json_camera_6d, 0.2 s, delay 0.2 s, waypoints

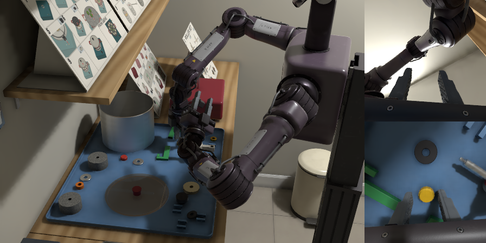R -9 70 1757, -1 85 52, 47 46 -75, 40. L 73 -79 1519, 23 -86 45, -79 -43 -43, 42. Base. Camera 1008, 1 -85 -52
{"right": {"position": [-0.009, 0.070, 1.757], "rotation": [0.880, -0.238, 0.410, 0.474, 0.461, -0.750], "gripper": 0.040}, "left": {"position": [0.073, -0.079, 1.519], "rotation": [-0.570, 0.255, 0.781, -0.789, -0.434, -0.434], "gripper": 0.042}, "base": [0.000, 0.000, 0.000]}

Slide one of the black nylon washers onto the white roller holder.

{"right": {"position": [0.009, 0.011, 1.762], "rotation": [0.880, -0.244, 0.407, 0.474, 0.463, -0.749], "gripper": 0.040}, "left": {"position": [0.074, -0.079, 1.519], "rotation": [-0.570, 0.262, 0.779, -0.789, -0.439, -0.429], "gripper": 0.042}, "base": [0.000, 0.000, 0.000]}
